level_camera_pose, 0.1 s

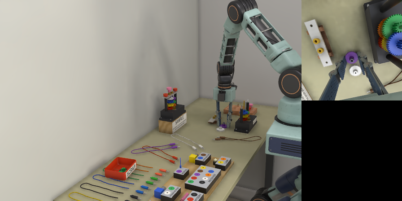R 333 669 1657, 0 100 1, 86 0 -51, 35. Base. Camera 1358, -1 31 95, 100 5 0
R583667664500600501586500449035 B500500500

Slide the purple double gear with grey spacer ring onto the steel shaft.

R583665664500600501586500449027
